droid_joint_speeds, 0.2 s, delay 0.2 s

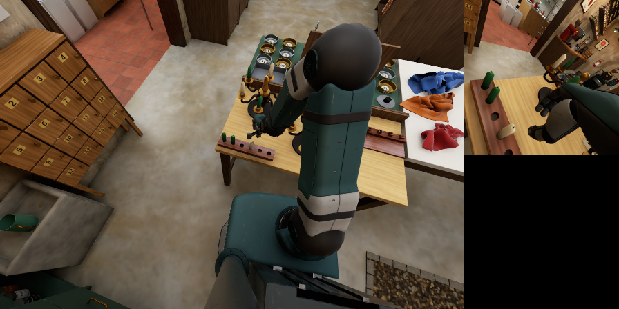R joints -17 34 133 -24 0, 488 148 155, 0 0 -100, 95 30 0, 29, tips 15 25 125, 24 69 125, 7 69 125. Torso joints 736. Base. Camera 1 184 886, 43 8 -90, 17 -98 0

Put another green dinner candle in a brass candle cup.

[-0.37, 0.25, -0.30, 0.06, -0.04, 0.70, 0.000, 0.000, 0.000, 0.000, 0.000, 0.000, 0.000, 0.000, 0.000, 0.000, 0.000, 0.000, 0.00]
